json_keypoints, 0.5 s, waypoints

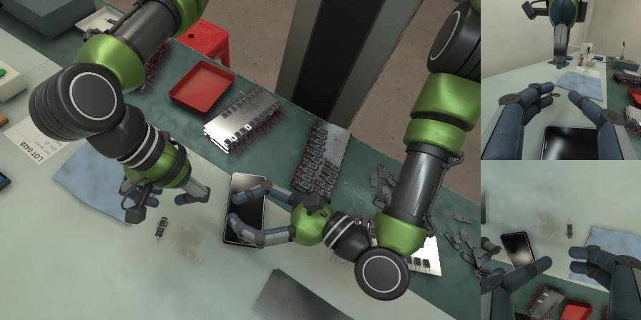R 482 -47 118, -4 0 -100, 43 -90 -2, 22, tips 0 -20 130, 12 19 131, -12 19 131. L 423 57 110, 43 -89 -14, -90 -44 2, 21, tips 0 20 146, 12 -19 147, -12 -19 147. Camera 637 151 621, -49 -25 -84, -56 82 9
{"right": {"points": [486.7, -47.1, 237.7, 472.6, -27.6, 118.3, 490.7, -65.6, 117.4], "thumb": [0.0, -20.5, 129.7], "index": [11.5, 18.6, 130.7], "middle": [-11.5, 18.9, 130.7]}, "left": {"points": [371.0, 163.6, 126.8, 404.5, 47.7, 110.5, 441.6, 66.0, 109.5], "thumb": [0.0, 19.9, 145.9], "index": [11.5, -18.6, 146.7], "middle": [-11.5, -18.6, 146.5]}}

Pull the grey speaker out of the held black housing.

{"right": {"points": [495.0, -68.1, 119.7, 485.7, -48.8, -0.2, 504.4, -86.9, -0.3], "thumb": [0.0, -20.6, 129.8], "index": [11.5, 18.9, 130.8], "middle": [-11.5, 18.6, 130.6]}, "left": {"points": [370.1, 167.4, 127.0, 403.6, 51.8, 108.2, 440.4, 69.9, 107.4], "index": [11.5, -18.4, 146.6], "middle": [-11.5, -18.1, 146.4]}}
